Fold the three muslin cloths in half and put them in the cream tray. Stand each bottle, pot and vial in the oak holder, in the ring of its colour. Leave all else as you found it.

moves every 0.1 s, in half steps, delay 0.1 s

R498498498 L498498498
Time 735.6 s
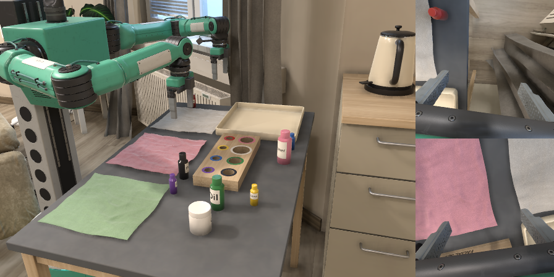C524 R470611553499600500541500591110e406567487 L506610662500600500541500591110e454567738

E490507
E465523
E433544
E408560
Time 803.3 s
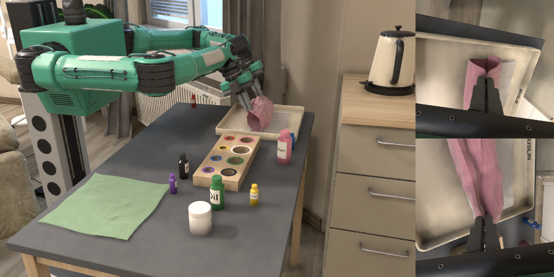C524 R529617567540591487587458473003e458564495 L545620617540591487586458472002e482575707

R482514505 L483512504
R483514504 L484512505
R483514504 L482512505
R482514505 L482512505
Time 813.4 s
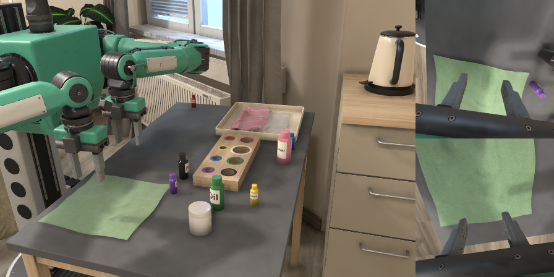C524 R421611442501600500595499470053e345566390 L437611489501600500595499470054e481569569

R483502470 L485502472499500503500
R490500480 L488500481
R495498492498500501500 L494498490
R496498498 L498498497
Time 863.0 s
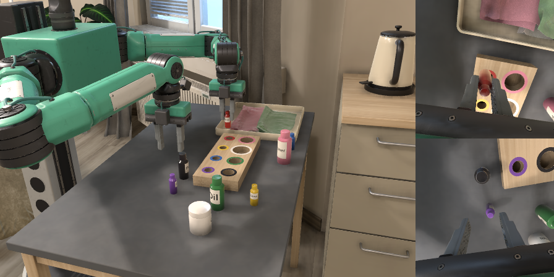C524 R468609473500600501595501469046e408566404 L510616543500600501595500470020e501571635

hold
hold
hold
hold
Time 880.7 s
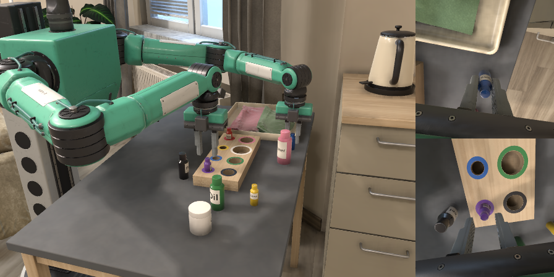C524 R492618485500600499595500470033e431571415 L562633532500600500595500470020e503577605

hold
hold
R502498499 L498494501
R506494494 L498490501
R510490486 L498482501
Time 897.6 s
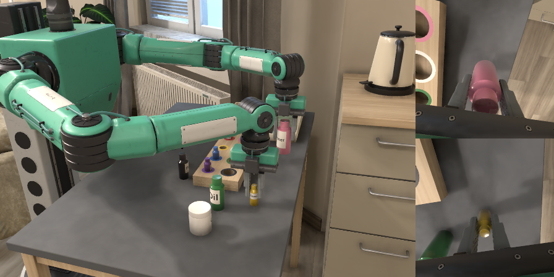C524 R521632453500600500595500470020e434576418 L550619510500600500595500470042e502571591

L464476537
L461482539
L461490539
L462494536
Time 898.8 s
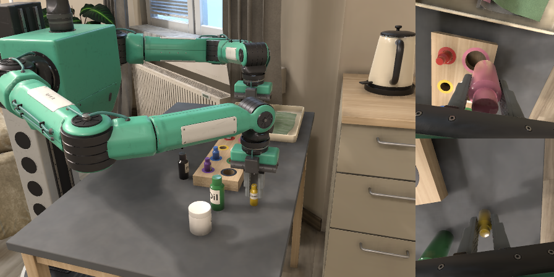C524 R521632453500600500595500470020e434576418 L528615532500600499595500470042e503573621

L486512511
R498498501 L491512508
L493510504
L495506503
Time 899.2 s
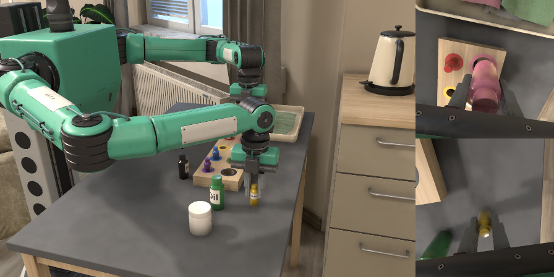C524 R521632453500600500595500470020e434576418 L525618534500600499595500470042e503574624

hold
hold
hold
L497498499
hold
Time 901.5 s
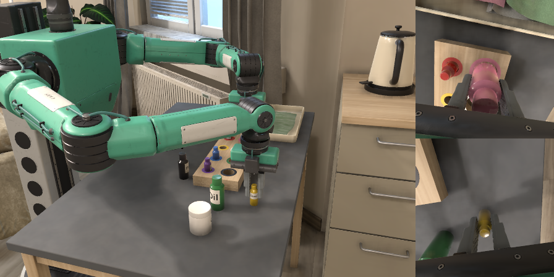C524 R521632453500600500595500470020e434576418 L524624534500600500595500470042e502577625

L497506499
L498506501
L498498501
hold
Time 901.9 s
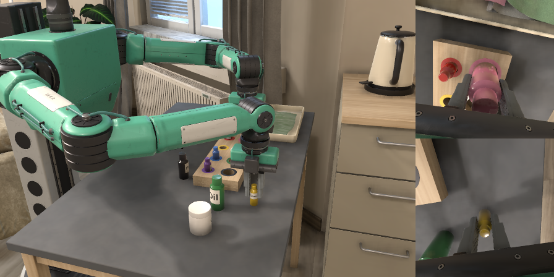C524 R521632453500600500595500470020e434576418 L524625534500600499595500470042e502578624

hold
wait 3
L498498501500500500512
hold
hold
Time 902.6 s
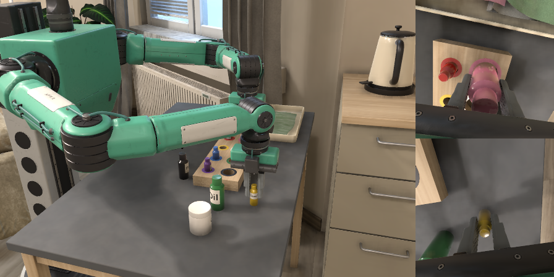C524 R521632453500600500595500470020e435576418 L524625534500600500595500470053e502578624

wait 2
L498494501
L498488501
L498476501
L498462501
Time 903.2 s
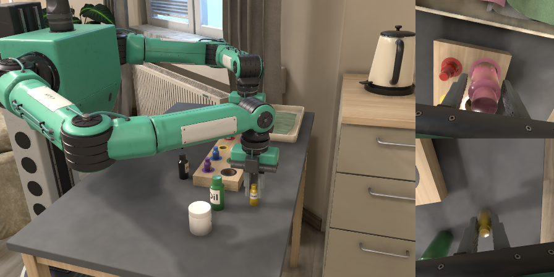C524 R521632453500600500595500470020e435576418 L524624534499600500595500470054e502577624

L498454501
L498452501
L498452501
L498452501
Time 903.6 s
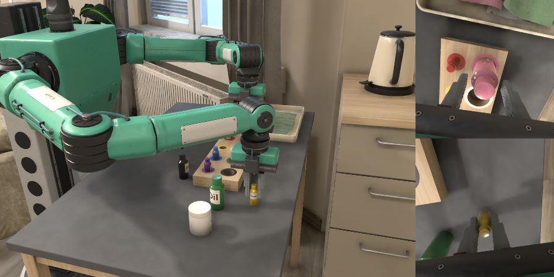C524 R521632453500600500595500470020e434576418 L524615534500600499595500470054e503573624

L498462501
L498474501
L498484501
hold
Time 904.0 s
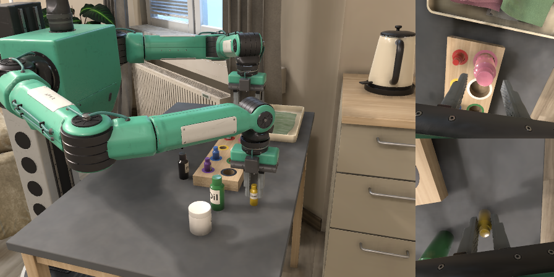C524 R521632453500600500595500470020e434576418 L524607534499600500595500470054e503570623

hold
hold
R498494501 L497498507
R498490501 L495496515500502500503
R498482501 L491492527
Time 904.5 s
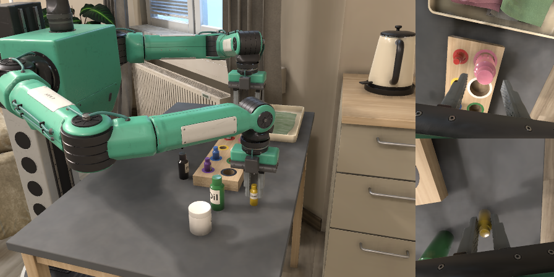C524 R521632453500600500595500470020e435576418 L524607534499600500595500470054e503570623

R498476501 L488488536499500498503
R497468502 L484486548
R498464504 L478484559500500500506e488490552
R498460504 L472482572
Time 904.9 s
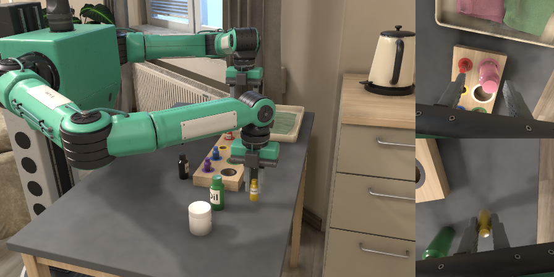C524 R521628453500600500595500470020e435574418 L522605542500600499595499470060e502569631

R497460507 L468482580502500499505
R494464516 L465488582
R491468527 L463492580
R489470545 L462496579
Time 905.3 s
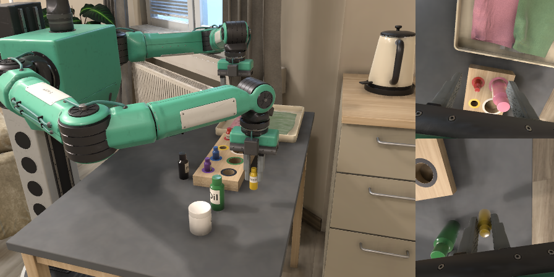C524 R521620455500600500595500470020e435571418 L516602558501600500595499470071e497568646

R485472562 L459498576501500502504
R481476574 L457498577
R480480577 L454498577
R481486574 L453498575
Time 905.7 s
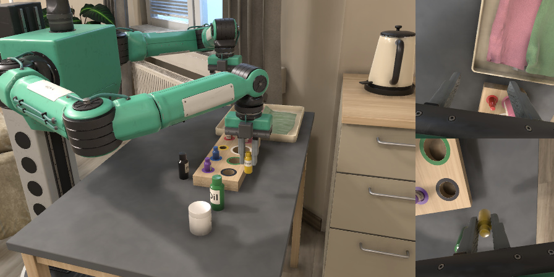C524 R518615467500600500595500470020e437569420 L508602574501600500595499470075e489569663

R481492571 L452498573500500500504
R483496570 L455498567e445492563
R485498569 L458498557
R485500566 L464498544
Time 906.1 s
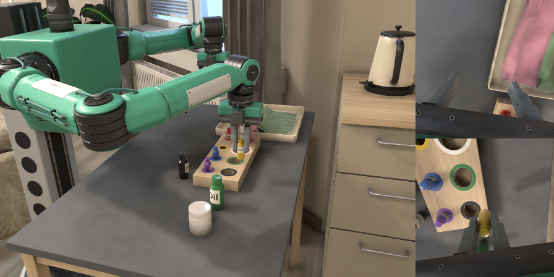C524 R514613482500600500595500470020e442569425 L498602590501600499595499470079e477568678

R485502566 L472498534
R485502566 L481498522
R484502567 L487498513
R483504566
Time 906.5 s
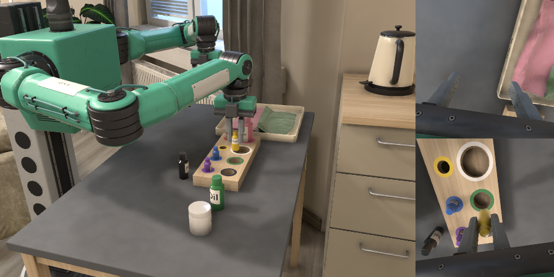C524 R512613497500600500595500470020e447569431 L492602598501600499595499470079e469567685

R480504562 L496498500
R480504558502500499500
R480506553
R479512545
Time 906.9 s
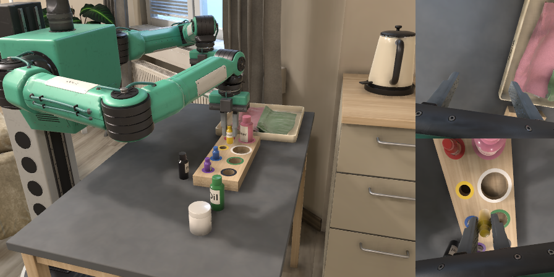C524 R508615510500600500595500470020e451570438 L492602599500600500595499470079e468567686

R478518540
R482520528
R487522518
R492520510
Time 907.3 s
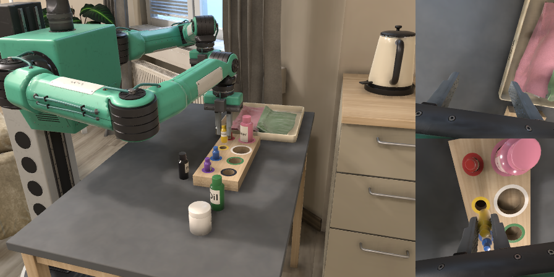C524 R504618519500600500595500470020e453572442 L492602599500600500595499470079e468567686

R494518506
R497512502
R497508499
hold
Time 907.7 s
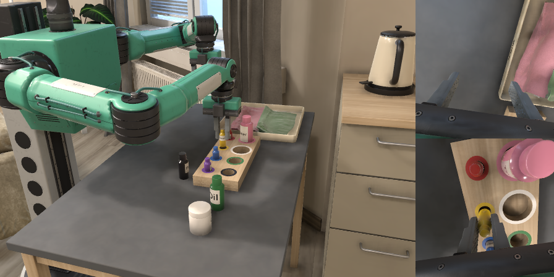C524 R504622521500600500595500470020e454574442 L492602599500600500595499470079e468567686

hold
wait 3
R498498497 L498498497
hold
R498498497
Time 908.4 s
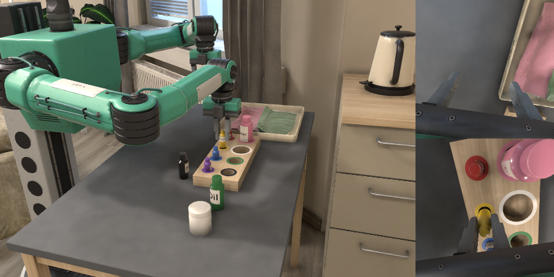C524 R504623520500600500595500470020e453575442 L492602599500600500595499470079e468567686

hold
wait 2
R498500501
hold
R497500502
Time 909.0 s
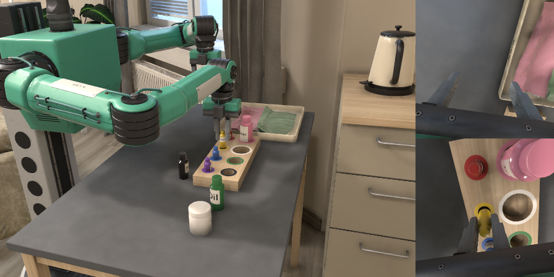C524 R504623520500600500595500470020e453575442 L492602598500600500595499470079e468567686

hold
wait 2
R499500498
R499502498
R499504498
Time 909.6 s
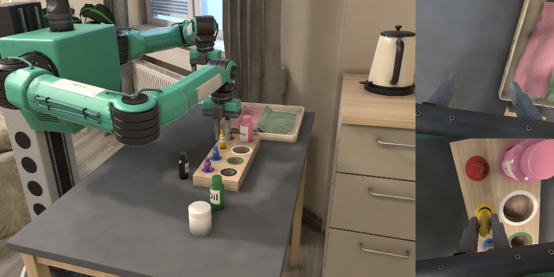C524 R504623521500600500595500470020e453575442 L492602598500600500595499470079e468567686

R499504498
R497506499
R497506499
R497506499
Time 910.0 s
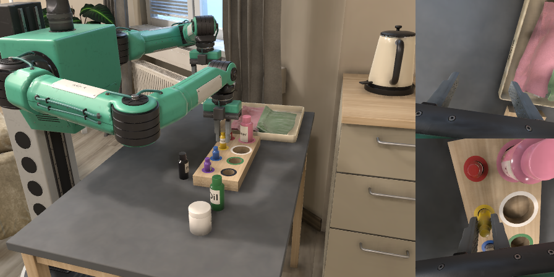C524 R504625521500600500595500470020e453576443 L492602598500600500595499470079e468567686

R498506497
R498506497
R497506499
R497506499
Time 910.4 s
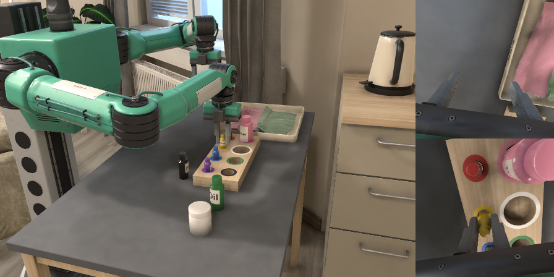C524 R504627520500600500595500470020e453576442 L492602598500600500595499470079e468567686

R497506499
R497506499
R497506499
R497506499
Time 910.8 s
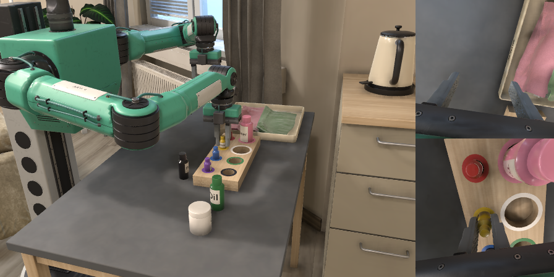C524 R504628520500600500595500470020e453577442 L492602598500600500595499470079e468567686

R497506499
R497498499
hold
hold
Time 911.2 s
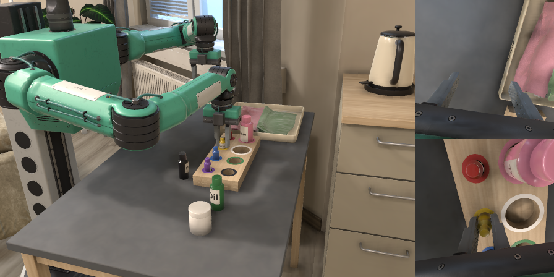C524 R504629521500600500595500470020e453578443 L492602598500600500595499470079e468567686

hold
hold
hold
R499498498500500500513
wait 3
